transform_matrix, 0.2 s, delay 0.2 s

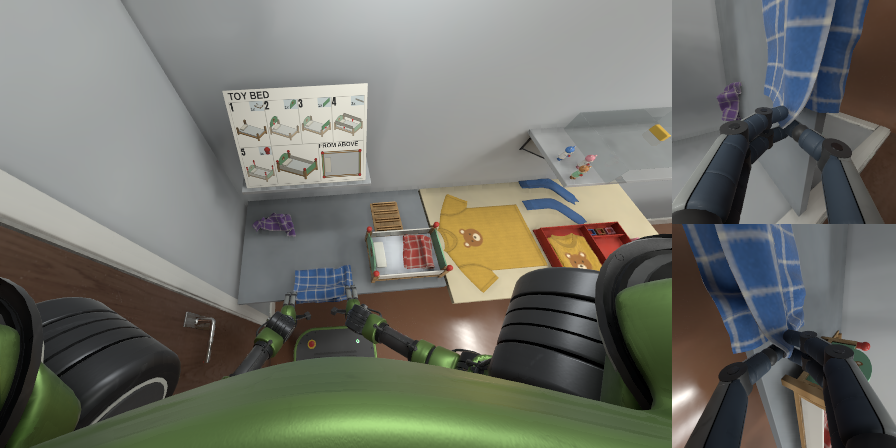R 318 -72 57, 79 4 -61, 61 -3 79, 0, tips 0 -3 146, 12 8 147, -12 9 148. L 309 160 58, 79 -3 -61, -61 2 -79, 0, tips 0 4 145, 12 -4 147, -12 -1 146. Base. Camera 95 -4 1064, 47 -3 -88, -6 -100 0
right matrix: -0.011 0.612 0.791 0.318 0.999 -0.032 0.038 -0.072 0.049 0.790 -0.611 0.057; gripper: 0.000; thumb: 0.000 -0.003 0.146; index: 0.012 0.008 0.147; middle: -0.012 0.009 0.148
left matrix: -0.038 -0.613 0.789 0.309 -0.999 0.024 -0.029 0.160 -0.001 -0.790 -0.614 0.058; gripper: 0.000; thumb: 0.000 0.004 0.145; index: 0.012 -0.004 0.147; middle: -0.012 -0.001 0.146
base: 0.000 0.000 0.000

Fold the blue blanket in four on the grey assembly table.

right matrix: -0.011 0.605 0.796 0.308 0.999 -0.032 0.038 -0.072 0.048 0.795 -0.604 0.039; thumb: 0.000 0.014 0.136; index: 0.012 -0.006 0.141; middle: -0.012 -0.007 0.141
left matrix: -0.039 -0.609 0.792 0.300 -0.999 0.024 -0.030 0.160 0.000 -0.793 -0.609 0.040; thumb: 0.000 -0.012 0.136; index: 0.012 0.011 0.140; middle: -0.012 0.011 0.140
